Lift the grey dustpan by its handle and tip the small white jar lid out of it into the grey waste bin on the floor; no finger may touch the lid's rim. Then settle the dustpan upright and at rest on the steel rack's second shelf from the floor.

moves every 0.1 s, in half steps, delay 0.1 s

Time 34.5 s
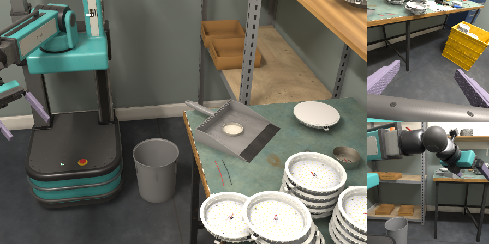C535 R377702533568548445439496421128e334670596

hold
R508500503497496504500
R521498507493492507500
R537498513486486510500
R548496517482480516500
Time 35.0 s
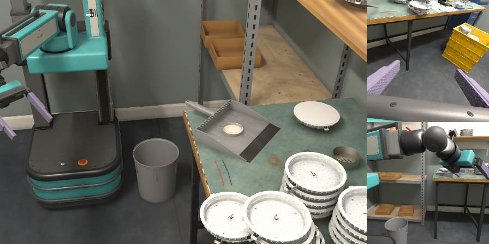C535 R380702534569549446443491419128e335669596

R556496520479476519500
R560496520479474519500
R560496520477474519500
R560496520477476519493
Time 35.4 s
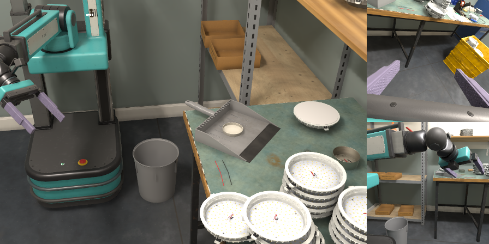C535 R392701538571550451460471413128e343668597

R560496522477476519500
R560496522477474519487
R560496522477474519500
R560496522477474517488
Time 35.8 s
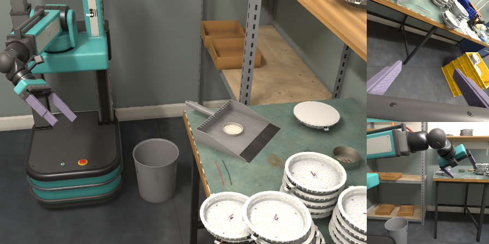C535 R404700543572553455482452414115e353666599

R560496522477476517500
R560496522477476517494
R560496522477474519500
R558496522477474519494
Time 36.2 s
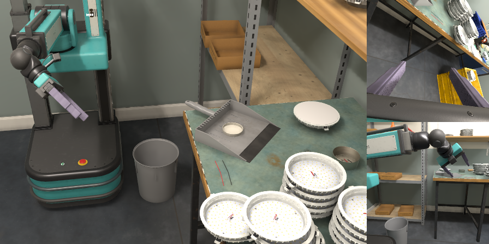C535 R417699548573555459504437423102e363664601

R560496522475474517500
R559496524475476517494
R559498524475476517500
R557498526475474517493
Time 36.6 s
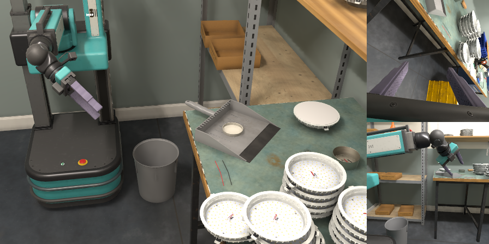C535 R430699553572558462527426438090e373662603

R557498526475474517500
R557496526475476517494
R557496526475476517500
R557496526476476515494
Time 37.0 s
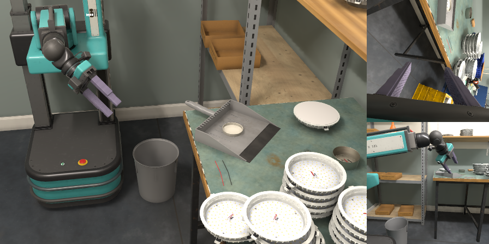C535 R442698558571561465546421459077e384660606

R557498526476476515500
R557498528475476517494
R557498528475474517500
R555498528475474517494
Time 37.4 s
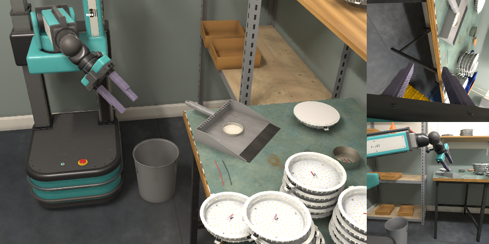C535 R454698564570563466561423483065e394658610

R554498530475476517500
R554498532475476517493
R554498532475476517500
R554498530475476517496
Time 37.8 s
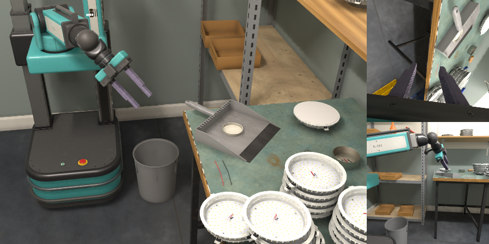C535 R466697570568566467572431509052e405656614

R554498532474476517500
R552500531474476517500
R552500533475476517500
R552498531475476517500
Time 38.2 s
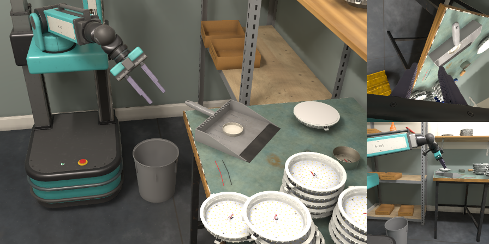C535 R477697577565568466576445534048e416655620

R552498531475476517500
R552500533475476517500
R552500533475476517500
R550500533475476517500
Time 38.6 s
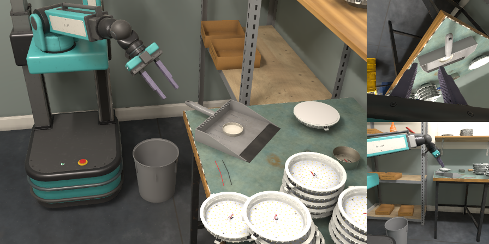C535 R488697584562570464574463556048e427654626

R550500533475476519500
R550500533475476519500
R548500533477478517500
R542500530480480515500
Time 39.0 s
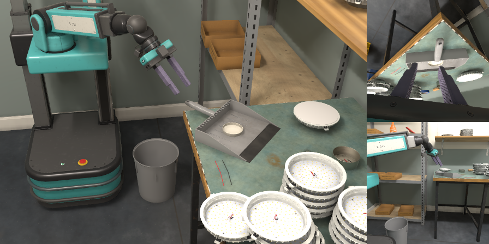C535 R499697591559571462566485574048e438653633

R535500523484482514500
R528498518486486510500
R517498510491492505500
R507500505
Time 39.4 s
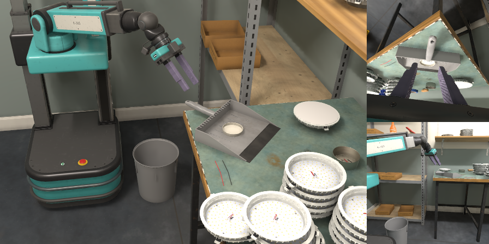C535 R506697596557572460558499582048e446652638

hold
hold
R500502498
R509520491
R523540483
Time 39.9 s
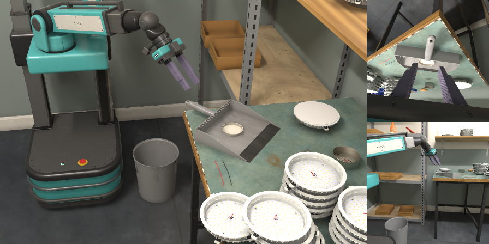C535 R507697596557572460557500582048e447652639

R534558476
R538568473
R540568471
R538560473
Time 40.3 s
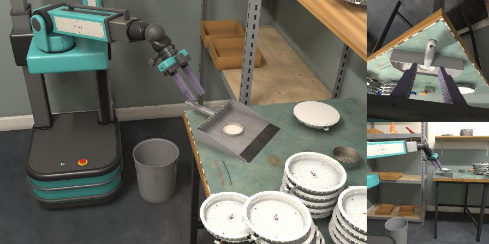C535 R513708591557572460557500582048e453661634

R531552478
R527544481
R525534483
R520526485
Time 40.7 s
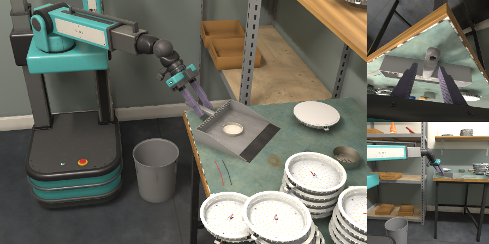C535 R520720586557572460557500582048e460671629

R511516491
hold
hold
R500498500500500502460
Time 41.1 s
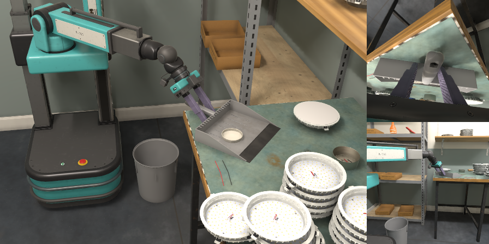C535 R523724584557572460557500582048e463674627

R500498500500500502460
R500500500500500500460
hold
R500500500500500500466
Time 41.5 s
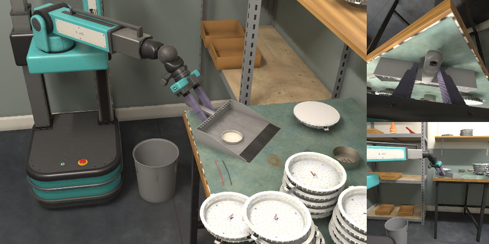C535 R523724584557572460557500582034e463674627

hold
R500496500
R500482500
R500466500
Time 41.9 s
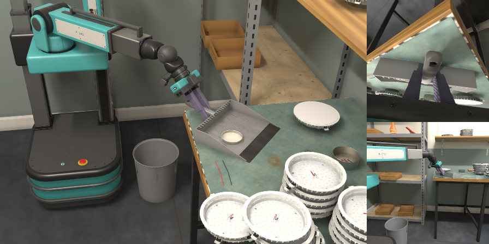C535 R523723585556572460557500582021e463674627

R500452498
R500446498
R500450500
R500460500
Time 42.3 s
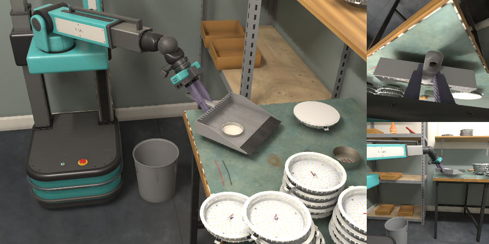C535 R523714584556573461557500582021e464666627

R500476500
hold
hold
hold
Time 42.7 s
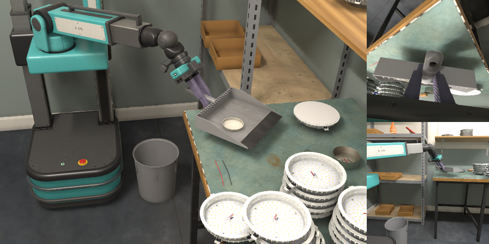C535 R523710584556573460557500582021e464662627

R487496506499492496500
R474494515499484496500
R459490523498478498500
R452490530498474500500
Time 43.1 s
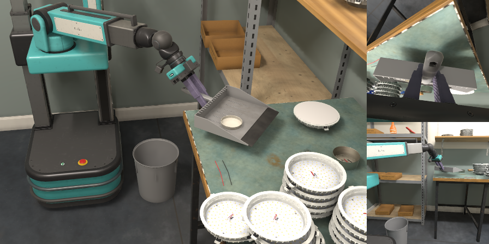C535 R519709587560572465550500586021e459662627

R443492535498468500500
R438496538498466498500
R438498538499466496500
R438498538497466495500
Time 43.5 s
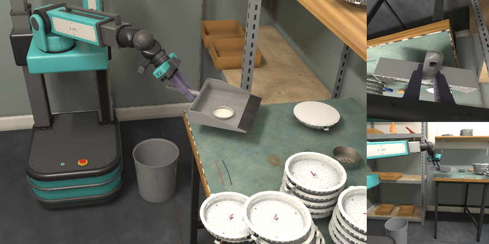C535 R507708594567571480528500596021e444661625

R441500536496464497500
R443502537497464495500
R445502537497464494500
R445504537495466493500
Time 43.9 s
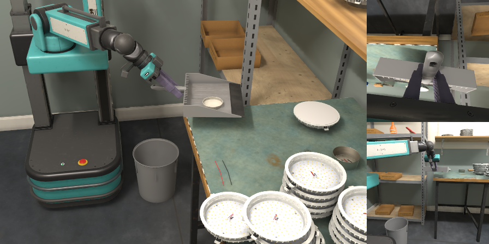C535 R494709602572569498501502600021e430663623

R445506537497466494500
R445506535497464492500
R445506535497464492500
R445508535499466492500
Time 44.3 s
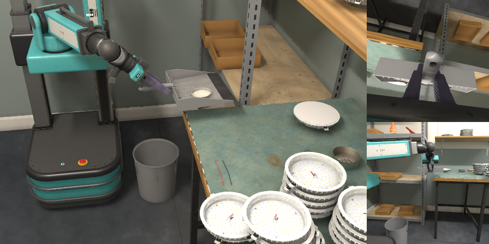C535 R482710610574566516474505596021e418666620

R443514537499466492500
R443518535499466490500
R443528537502466488500
R445542537502466488500
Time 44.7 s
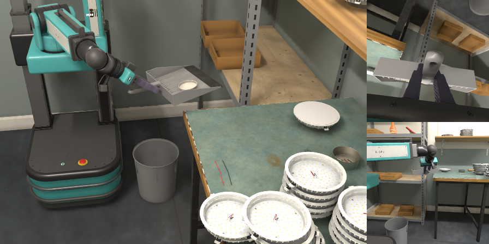C535 R470713618571561535451508587021e409671616

R451562536502470488500
R459582533504476488500
R472594526504486488500
R485600520504494488500
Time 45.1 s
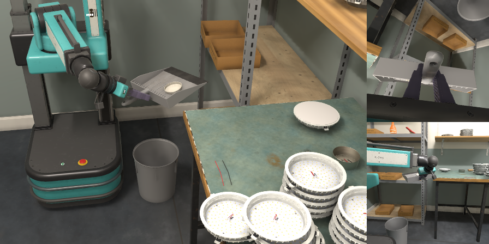C535 R461728625567555550435512575021e403685613

R496602518504500488500
R504602517504502488500
R508602515504506488500
R512600514504510488500
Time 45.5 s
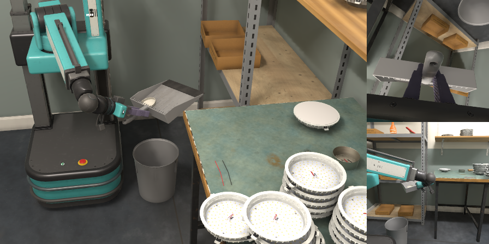C535 R460750629572547551436516575021e400707614

R515596512504512488500
R516590512504510486500
R515580510504508486500
R511568508504508488500
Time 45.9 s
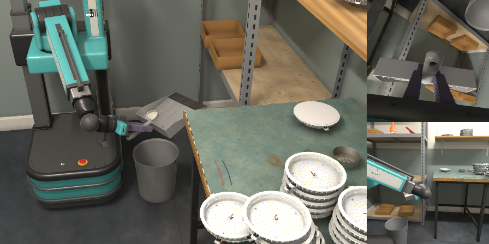C535 R464771632580539546444520581021e398729619

R509552507503506490500
R507538505501506490500
R504520503
hold
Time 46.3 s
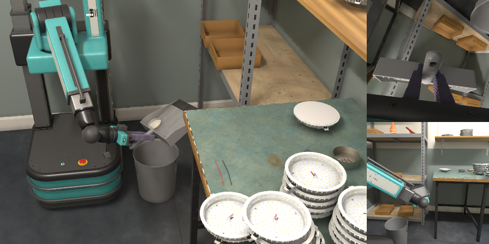C535 R465781633585533542450523583021e397743622

R500498500
R500498500502500498500
hold
R496508497502494502500
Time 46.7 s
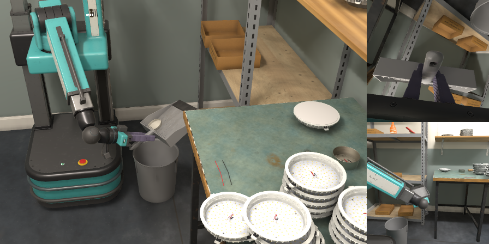C535 R466782633585533542450523583021e397744622

R493522495501488506500
R487536490499482510500
R484546488494478513500
R480554485492474517500
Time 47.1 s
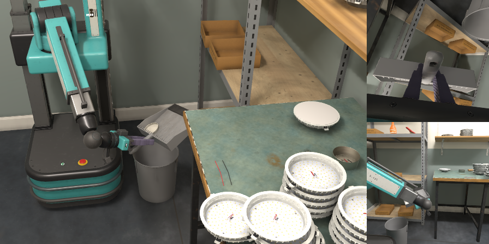C535 R463788632577539550440520577021e400746617

R480560483491472519500
R478562481491472521500
R478562481489474521500
R479560479487476520500
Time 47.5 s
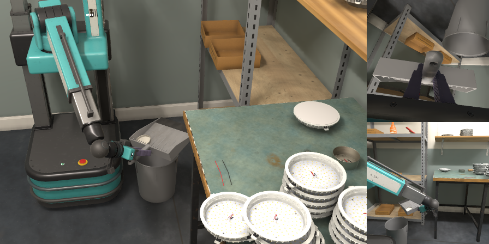C535 R459801628558554561422515561021e407749605

R480558481485476520500
R482550481483478520500
R488540484479482521500
R495522491475486521500
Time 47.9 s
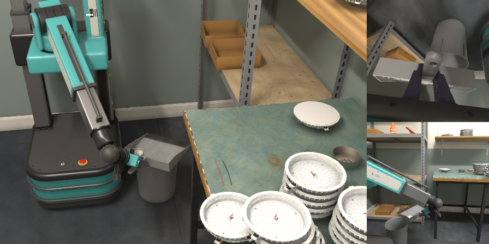C535 R455813624537570561411508545021e417751600

R504504499473490519500
R511486506472492514500
R516476514472494514500
R517470521474498513500
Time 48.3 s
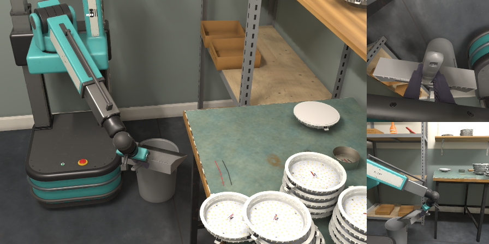C535 R456813624522586546407504537021e427743608

R515468524474498511500
R514466528474498511500
R516464532474498513500
R515464534474500513500
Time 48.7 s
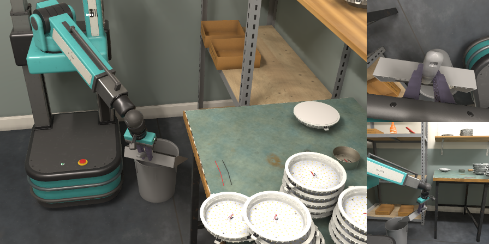C535 R459807629512596526406503535021e434731625

R517462537474500511500
R517462539475500509500
R517464541475500509500
R515466538477500509500
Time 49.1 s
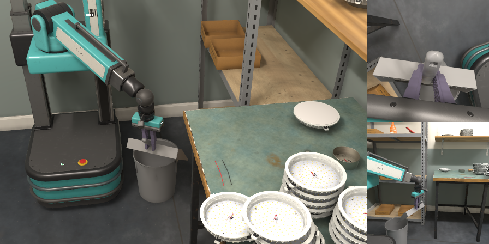C535 R463799637504600505406502535021e441721645

R513470536479500509500
R512474530483500508500
R509480523489500505500
R504488513496500501500
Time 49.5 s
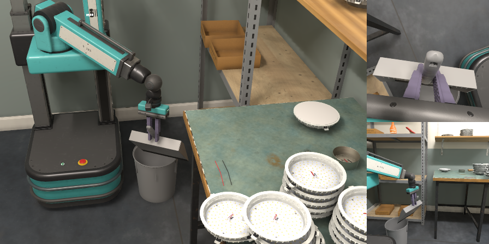C535 R466793644497599488406502534021e446715661

hold
R500498500500500500500
hold
hold
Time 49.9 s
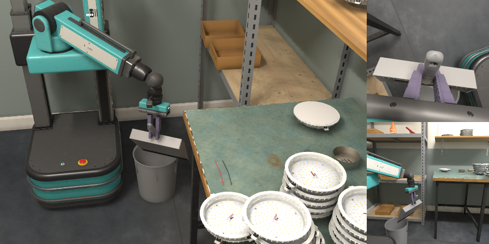C535 R466792645497599487406502534021e447714664

R505480505508502499500
R511458512517506496500
R516434516525508491500
R521418521530510488500
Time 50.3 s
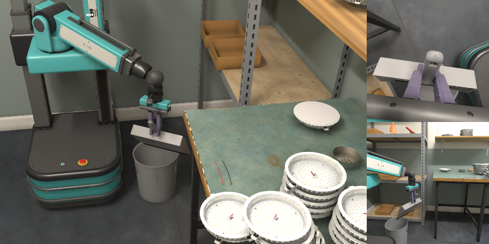C535 R467787647498600495407500537021e448711662

R525406524532510486500
R527404526532510484500
R526402528532510484500
R526402530534510485500
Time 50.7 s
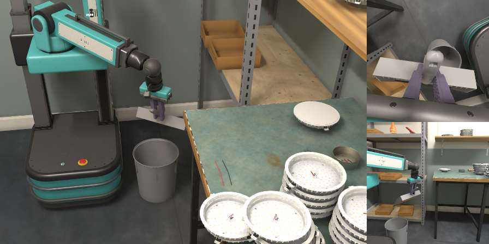C535 R473767652509598518410500544021e446696653

R530400532535510483500
R534400533533512480500
R539400540531512480500
R546400545531512482500
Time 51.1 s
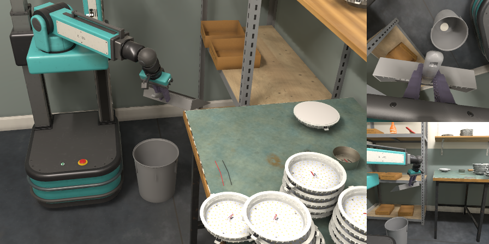C535 R479746659524589540414500551021e443684646

R556404548528514484500
R564412549525516483500
R574426552518518486500
R584438552514520490500
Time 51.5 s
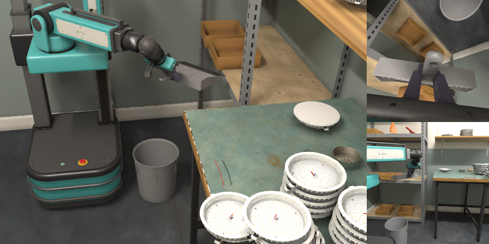C535 R492726669539577551420500560021e444675646

R592450553509520493500
R594460551507518495500
R598468552505518497500
R600474550503518496500
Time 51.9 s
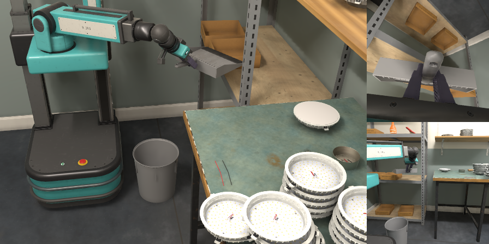C535 R511717680549573548430499571021e453668656

R600480548501518496500
R603486544500518498500
R605490541502520498500
R606492537502520498500
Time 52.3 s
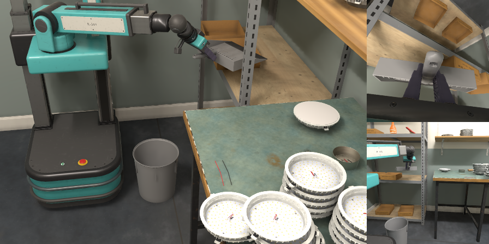C535 R533713690555573541441500580021e468665668

R607500529501526496500
R609510517501530496500
R603524502500534498500
R594538489500536498500
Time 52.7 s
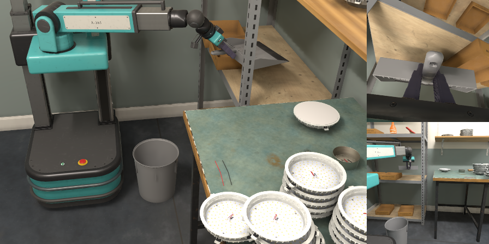C535 R556714696563572529458500591021e485665680

R588554490500532498500
R585566496500524498500
R576570502500516498500
R565566509500510498500
